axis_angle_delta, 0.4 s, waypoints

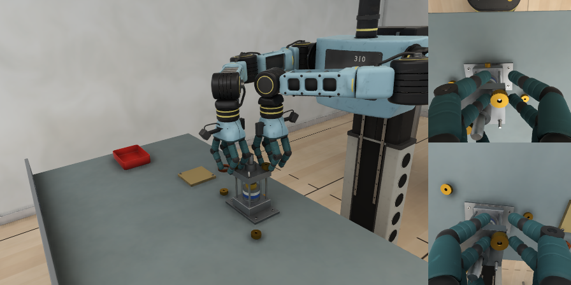R 570 -32 144, 0 0 -100, 10 -99 0, 22, tips 19 -19 131, 19 19 131, -19 20 130, -19 -20 130. L 474 28 145, 0 1 -100, 4 100 1, 22, tips 18 19 131, 19 -19 131, -19 -20 131, -19 20 131. Base. Camera 1025 622 530, -49 -79 -37, -83 55 -6

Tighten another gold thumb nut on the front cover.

right position: -0.4 -1.3 0.0; rotation: 0.00 0.01 -1.00 43.7; gripper: 0.5; thumb: 0.0 0.6 -0.2; index: 0.0 -0.8 -0.2; middle: 0.0 -0.8 -0.1; ring: 0.0 0.7 -0.1
left position: 0.5 1.2 0.0; rotation: -0.01 0.00 -1.00 41.1; gripper: 0.7; thumb: 0.0 -0.7 -0.3; index: 0.0 1.1 -0.3; middle: 0.0 1.1 -0.4; ring: 0.0 -1.1 -0.4
base: 0.0 0.0 0.0
